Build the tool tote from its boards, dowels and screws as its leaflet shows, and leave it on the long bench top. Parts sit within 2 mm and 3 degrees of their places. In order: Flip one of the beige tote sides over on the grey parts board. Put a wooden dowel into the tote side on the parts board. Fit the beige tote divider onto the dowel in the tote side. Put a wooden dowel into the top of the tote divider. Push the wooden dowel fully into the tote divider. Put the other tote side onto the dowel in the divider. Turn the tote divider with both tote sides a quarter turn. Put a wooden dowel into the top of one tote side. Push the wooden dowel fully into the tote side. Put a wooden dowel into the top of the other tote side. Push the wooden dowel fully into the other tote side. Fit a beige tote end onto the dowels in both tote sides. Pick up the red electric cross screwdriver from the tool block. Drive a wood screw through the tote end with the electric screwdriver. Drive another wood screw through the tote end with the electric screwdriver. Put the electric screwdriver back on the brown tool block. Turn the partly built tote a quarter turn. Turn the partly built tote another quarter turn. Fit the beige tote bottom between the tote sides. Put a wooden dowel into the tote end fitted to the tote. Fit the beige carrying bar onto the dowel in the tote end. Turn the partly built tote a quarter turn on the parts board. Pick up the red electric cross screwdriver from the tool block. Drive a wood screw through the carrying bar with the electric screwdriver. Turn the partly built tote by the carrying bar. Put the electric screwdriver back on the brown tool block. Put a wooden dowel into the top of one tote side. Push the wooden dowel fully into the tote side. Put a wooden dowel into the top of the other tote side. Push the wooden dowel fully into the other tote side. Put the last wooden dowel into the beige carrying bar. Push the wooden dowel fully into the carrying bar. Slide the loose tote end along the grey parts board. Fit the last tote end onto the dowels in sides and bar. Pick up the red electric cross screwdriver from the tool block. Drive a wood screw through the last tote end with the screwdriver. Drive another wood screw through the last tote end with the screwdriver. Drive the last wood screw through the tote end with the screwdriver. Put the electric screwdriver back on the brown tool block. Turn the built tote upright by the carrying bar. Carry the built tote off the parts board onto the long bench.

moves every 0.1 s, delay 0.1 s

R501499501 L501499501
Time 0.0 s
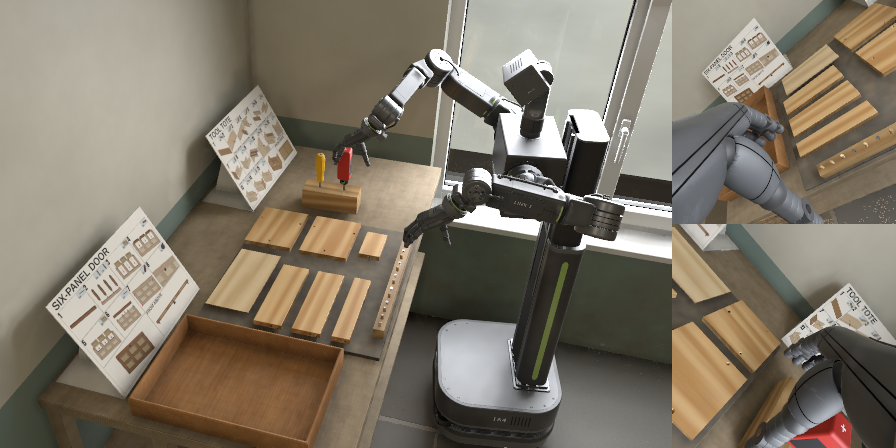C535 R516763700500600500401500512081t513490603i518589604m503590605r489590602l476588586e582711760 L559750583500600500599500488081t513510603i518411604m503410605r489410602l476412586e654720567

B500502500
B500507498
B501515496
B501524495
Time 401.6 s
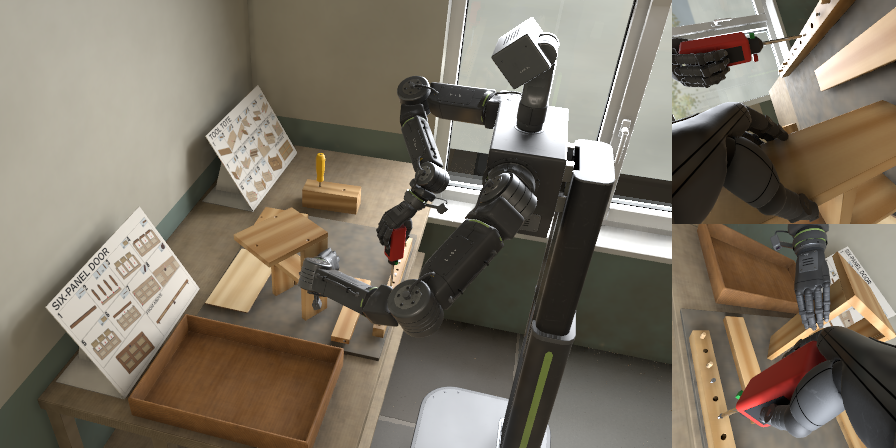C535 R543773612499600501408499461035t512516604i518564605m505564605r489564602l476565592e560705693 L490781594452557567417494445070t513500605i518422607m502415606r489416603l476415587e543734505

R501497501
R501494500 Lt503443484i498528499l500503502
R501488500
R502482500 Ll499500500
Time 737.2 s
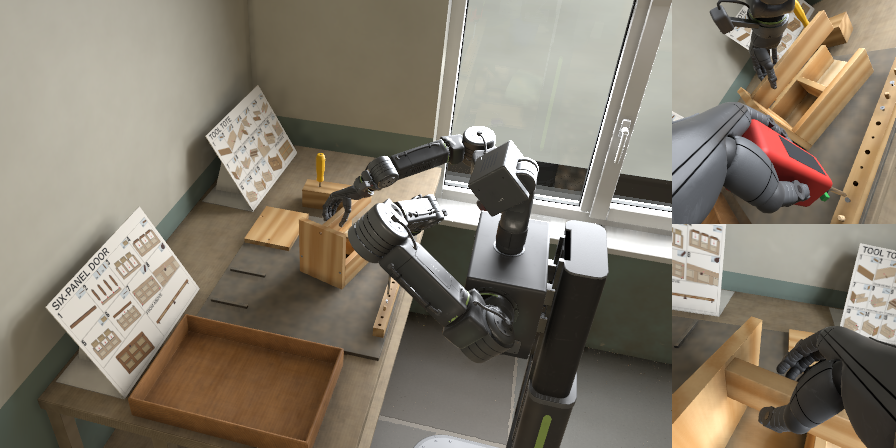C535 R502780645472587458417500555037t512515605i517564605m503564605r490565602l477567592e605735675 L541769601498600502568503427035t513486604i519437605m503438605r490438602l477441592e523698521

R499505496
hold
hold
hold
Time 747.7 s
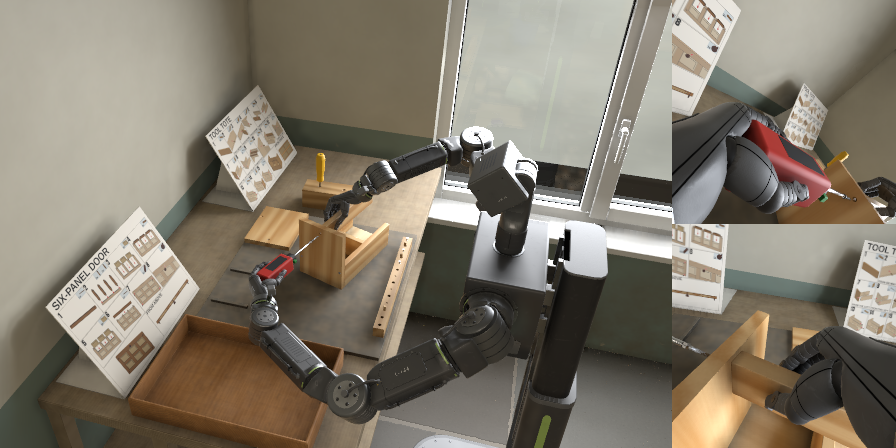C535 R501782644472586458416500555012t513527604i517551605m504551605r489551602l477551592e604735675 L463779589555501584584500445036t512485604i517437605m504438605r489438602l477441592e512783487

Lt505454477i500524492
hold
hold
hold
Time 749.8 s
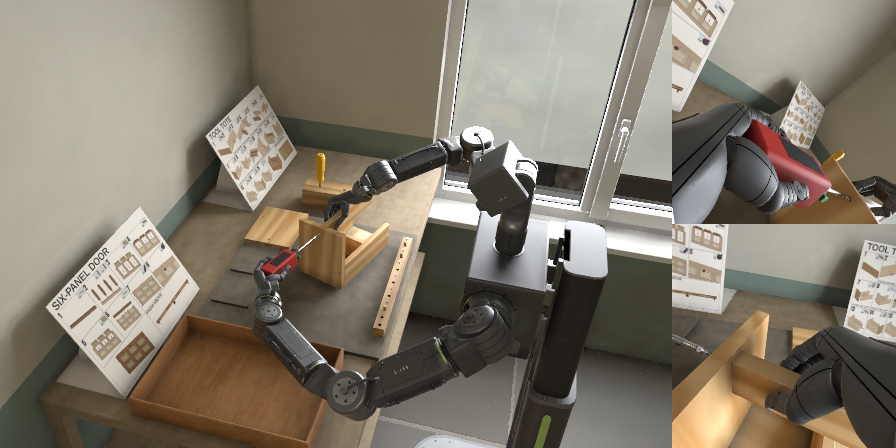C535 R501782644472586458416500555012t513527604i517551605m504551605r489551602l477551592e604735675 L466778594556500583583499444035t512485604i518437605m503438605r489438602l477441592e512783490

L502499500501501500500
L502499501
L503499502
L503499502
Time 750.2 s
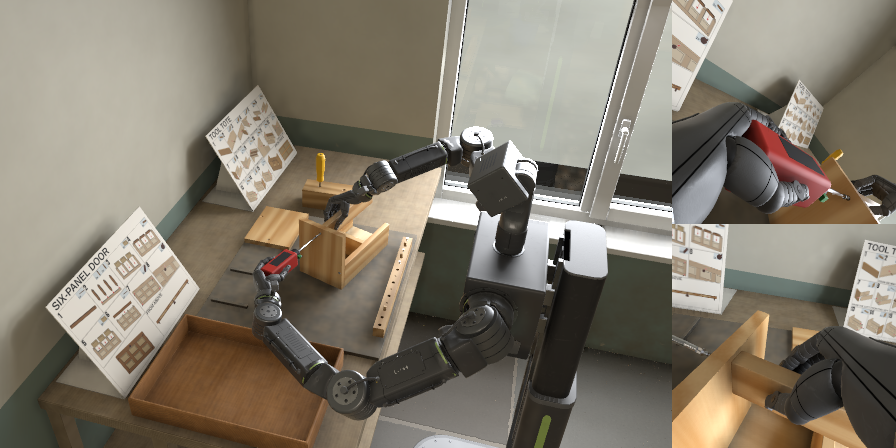C535 R501782644472586458416500555012t513527604i517551605m504551605r489551602l477551592e604735675 L466778594556499583583500444035t512485604i518437605m503438605r488438602l477441592e512784490

L504499502
L504498502
hold
hold
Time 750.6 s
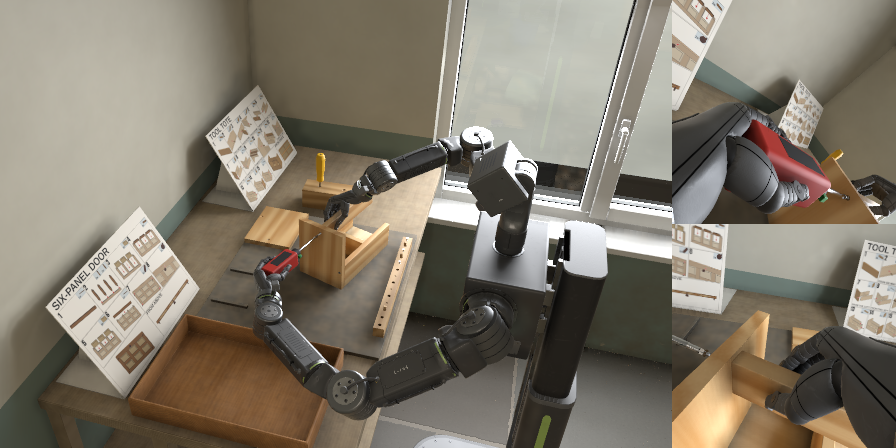C535 R501782644472587458417500555012t513527604i517551605m504551605r489551602l476551592e604735675 L466778595556499583583500444035t512485604i518437605m502438605r488438602l477441592e512784491

hold
hold
hold
L504499503
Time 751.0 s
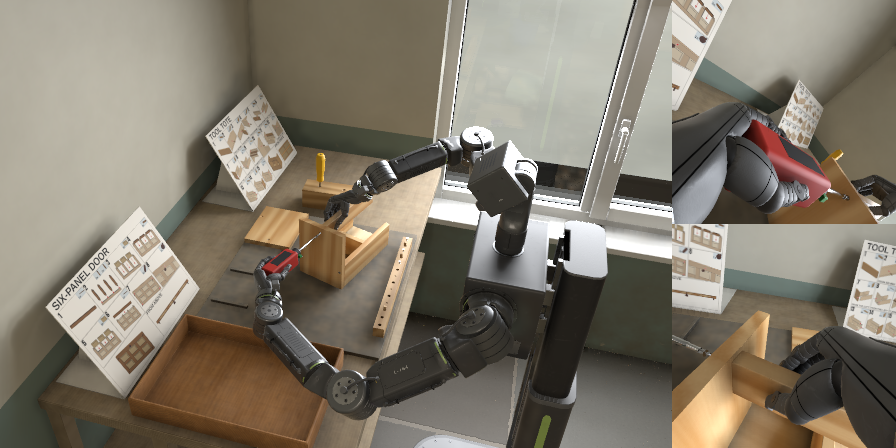C535 R501782644472587458417500555012t513527604i517551605m504551605r489551602l476551592e604735675 L466778595556499583583500444035t512485604i518437605m502438605r488438602l477441592e512784491

L505499504
L506499505
hold
L506498505
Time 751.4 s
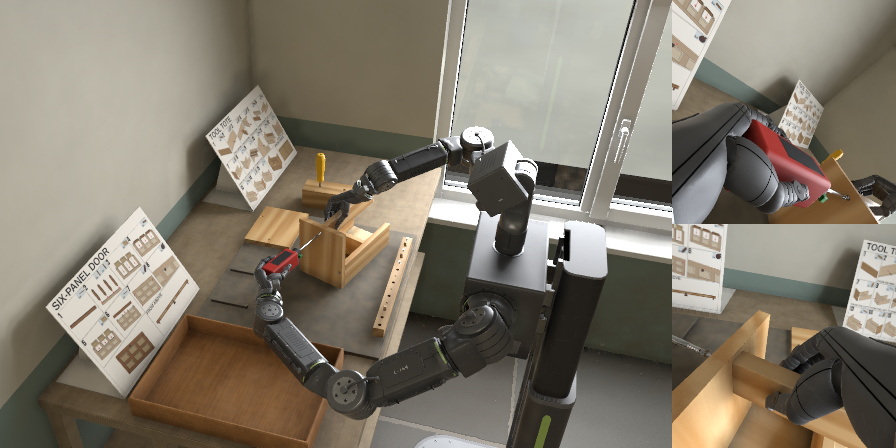C535 R501782645472587458417500555012t512527604i517551605m503551605r489551602l476550592e605735675 L466778595556499583583500444035t512485604i518437605m502438605r488438602l477441592e512784491

hold
L506498505
hold
L507498505
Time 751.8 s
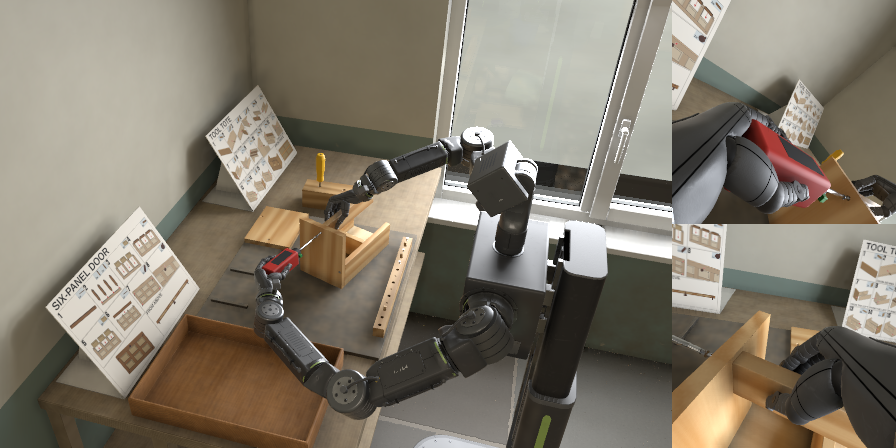C535 R501782645472587458417500555012t512527604i517551605m503551605r489551602l476550592e605736675 L467778595556499583583500444035t512485604i518437605m502438605r488439602l477441592e512784491

L507498505
hold
L506499504
L506499505
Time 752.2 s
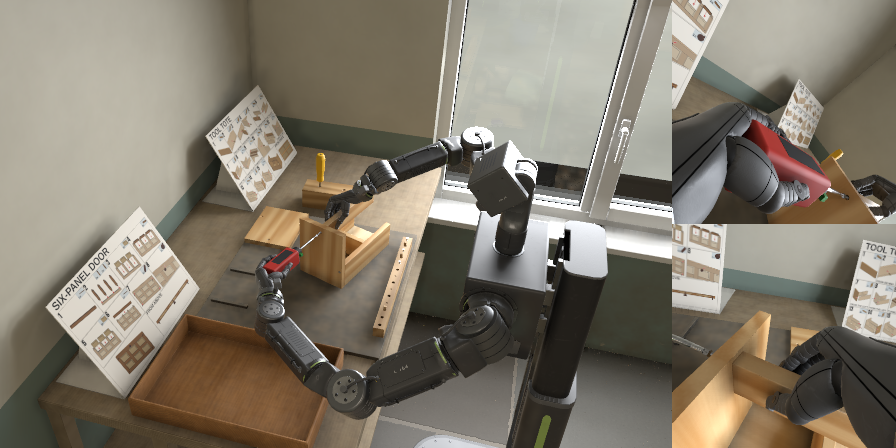C535 R501782645472587459417500555012t512527604i517551605m503551605r489551602l476550592e605736675 L467778596556499583583500444035t513485604i518437605m502438605r488439602l477441592e512784491

hold
L506498505
L507498505
hold
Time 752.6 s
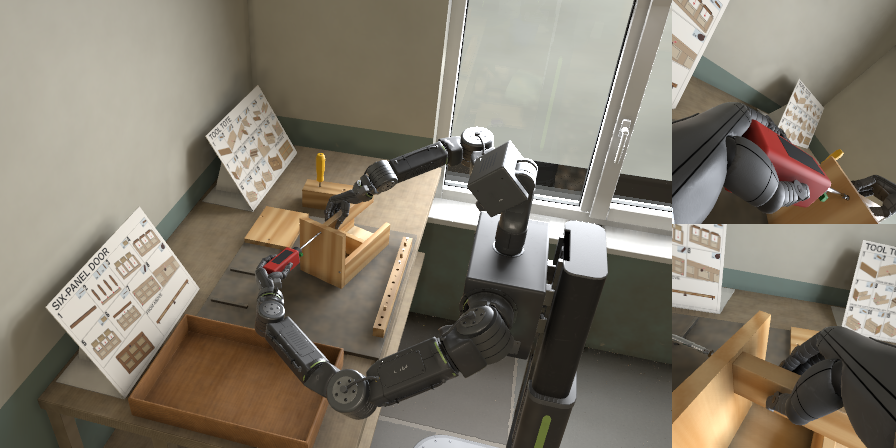C535 R501782645472587459417500555012t512527604i517551605m503551605r489551602l476550592e605736675 L467778596556499583583499444035t513485604i518437605m502438605r488439602l477441592e512784491

hold
hold
hold
Lt504453477m502520491r501506499
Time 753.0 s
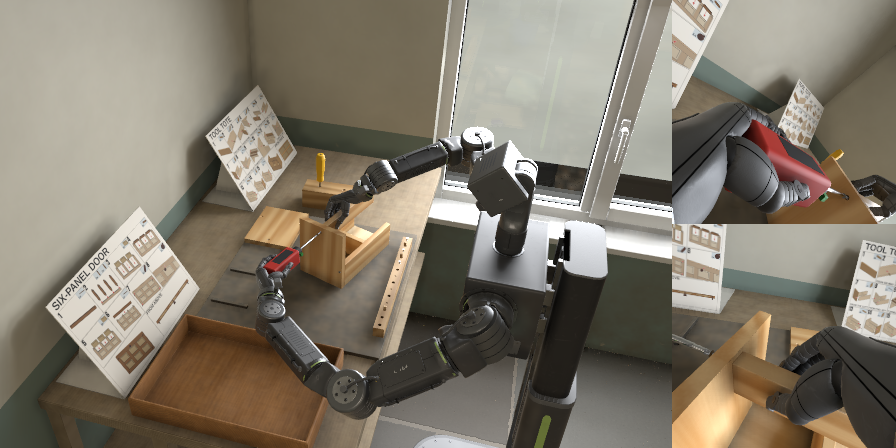C535 R501782645472587459417500555012t512527604i517551605m503551605r489551602l476550592e605736675 L467778596556499583583499444035t513485604i518437605m502438605r488439602l477441592e512784491

hold
hold
Lt505452475i499526492r501507499
hold
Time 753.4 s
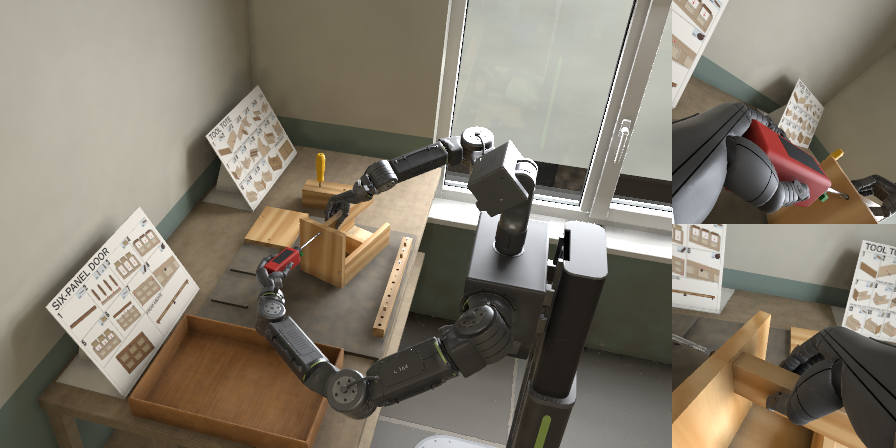C535 R501782645472587459417500555012t512527604i517551605m503551605r489551602l476550592e605736675 L467778597556499583583499444035t513485604i518437605m504438605r489438602l477441592e512784491

L505498504501501501500t505451474i500526491m500521491
hold
Rt508543473r501490495l502496499
hold
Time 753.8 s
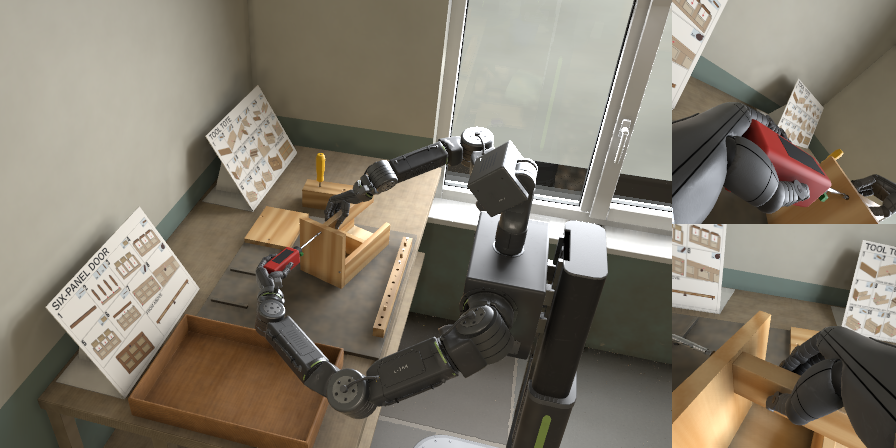C535 R501782645472587459417500555012t512527604i517551605m503551605r489551602l476550592e605736675 L467778597556499583583500444035t513485604i518437605m503438605r489439602l477441592e512784492

hold
Rr502492496
hold
Lt504452475i499526492r501508498
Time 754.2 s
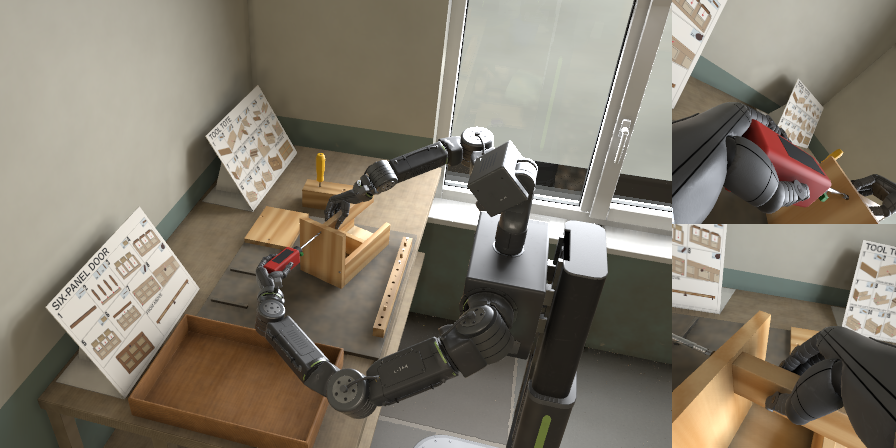C535 R501782645472587459417500555012t512527605i517551605m503551605r490551601l476550592e605736675 L467778597556500583583500444035t513485604i518437605m503438605r489439602l477441592e512784492

Rr500493497
hold
hold
hold
